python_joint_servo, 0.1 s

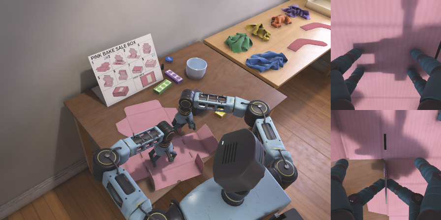R joints 94 27 -98 79 94 -84 -36, 539 -113 69, 1 0 -100, 3 100 0, 103, tips 18 -66 131, 19 53 133, -19 7 127, -19 -8 128. L joints 91 22 -102 97 89 -78 -16, 440 36 17, 0 0 -100, 2 100 0, 75, tips 18 46 132, 19 -45 131, -19 -46 131, -19 46 131. Torso joints 595. Base. Camera -149 364 1093, 60 -32 -73, -41 -91 7
right.servo_j([1.638, 0.463, -1.712, 1.377, 1.643, -1.471, -0.632])
right.gripper.move(0.103)
right.move_thumb(0.018, -0.066, 0.131)
right.move_index(0.019, 0.053, 0.133)
right.move_middle(-0.019, 0.007, 0.127)
right.move_ring(-0.019, -0.008, 0.128)
left.servo_j([1.584, 0.390, -1.784, 1.694, 1.557, -1.366, -0.284])
left.gripper.move(0.075)
left.move_thumb(0.018, 0.046, 0.132)
left.move_index(0.019, -0.045, 0.131)
left.move_middle(-0.019, -0.046, 0.131)
left.move_ring(-0.019, 0.046, 0.131)
torso.move(0.595)
base.move(0.000, 0.000, 0.000)

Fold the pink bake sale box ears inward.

right.servo_j([1.638, 0.460, -1.711, 1.369, 1.645, -1.472, -0.636])
right.gripper.move(0.104)
right.move_index(0.019, 0.054, 0.133)
right.move_middle(-0.019, -0.004, 0.122)
right.move_ring(-0.019, 0.004, 0.122)
left.servo_j([1.568, 0.390, -1.795, 1.687, 1.543, -1.347, -0.288])
left.gripper.move(0.081)
left.move_thumb(0.018, 0.045, 0.132)
left.move_index(0.019, -0.052, 0.131)
left.move_ring(-0.019, 0.047, 0.132)
torso.move(0.594)
